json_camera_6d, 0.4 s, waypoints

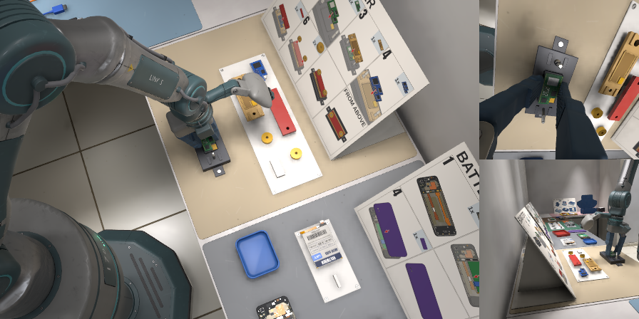R -64 -59 1082, 17 27 95, 91 -40 -5, 28. Camera 1033, -2 -34 -94
{"arm": {"position": [-0.064, -0.059, 1.082], "rotation": [-0.366, -0.876, 0.315, 0.914, -0.402, -0.055], "gripper": 0.028}}

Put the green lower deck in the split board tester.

{"arm": {"position": [-0.065, -0.058, 1.084], "rotation": [-0.366, -0.876, 0.315, 0.914, -0.402, -0.054], "gripper": 0.026}}
